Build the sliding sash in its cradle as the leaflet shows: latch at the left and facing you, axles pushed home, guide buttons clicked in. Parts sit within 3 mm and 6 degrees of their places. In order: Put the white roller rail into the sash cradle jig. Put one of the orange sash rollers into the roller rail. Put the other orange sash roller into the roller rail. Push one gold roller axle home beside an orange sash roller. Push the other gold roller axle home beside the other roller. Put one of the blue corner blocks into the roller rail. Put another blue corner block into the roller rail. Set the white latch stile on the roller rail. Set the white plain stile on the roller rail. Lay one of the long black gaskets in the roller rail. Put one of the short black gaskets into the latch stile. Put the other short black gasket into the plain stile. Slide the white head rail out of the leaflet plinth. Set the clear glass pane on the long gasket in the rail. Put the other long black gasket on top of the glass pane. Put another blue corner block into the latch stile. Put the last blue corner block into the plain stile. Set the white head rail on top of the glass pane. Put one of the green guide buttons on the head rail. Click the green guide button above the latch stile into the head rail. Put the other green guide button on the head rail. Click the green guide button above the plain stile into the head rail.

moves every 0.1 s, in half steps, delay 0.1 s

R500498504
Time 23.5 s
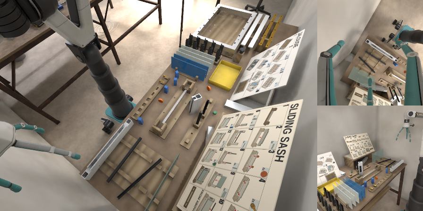C559 R407612276500600500551500586175t500404700i583548700m417548700e318551296

R500492504e492482506
R500478504e492450508
R498460504e493418510
R498444504e493396512
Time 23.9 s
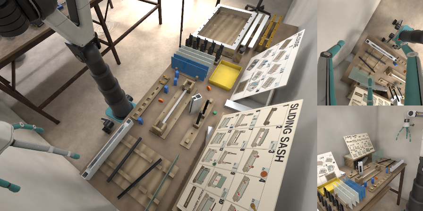C559 R407610276500600500551500586175t500404700i583548700m417548700e318548297

R500440504e495388512
R500446504e497392514
R500462502e499408514
R500480504e499438512
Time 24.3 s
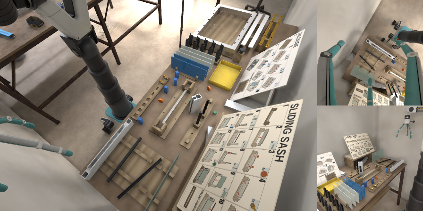C559 R406600276500600500551500586175t500404700i583548700m417548700e318527298

Re498466508
hold
R500496502
hold
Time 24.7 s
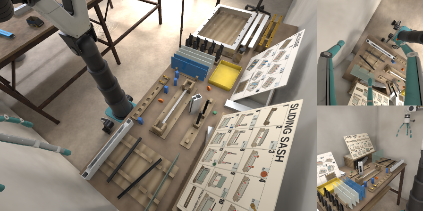C559 R407599276500600500551500586175t500404700i583548700m417548700e318523299

hold
B501503500
B505512500
B511526499
B516539499
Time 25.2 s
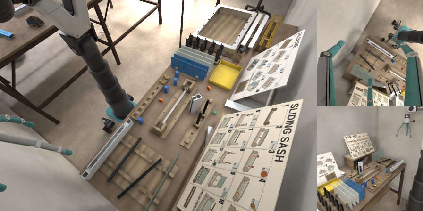C559 R408600277500600501551499586175t500404700i583548700m417548700e320523300

B520549499
B522554499
B522554499
B520548499
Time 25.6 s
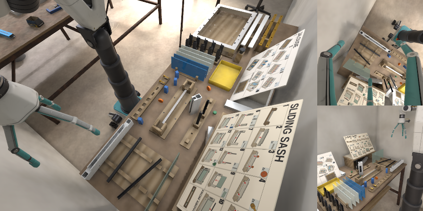C559 R430599295500600500551500586175t500404700i583548700m417548700e341523316

B517539499
B512526500
B505512500
hold
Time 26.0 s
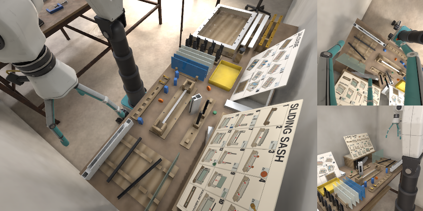C559 R441598303499600500551501586175t500404700i583548700m417548700e351522326

hold
hold
hold
hold
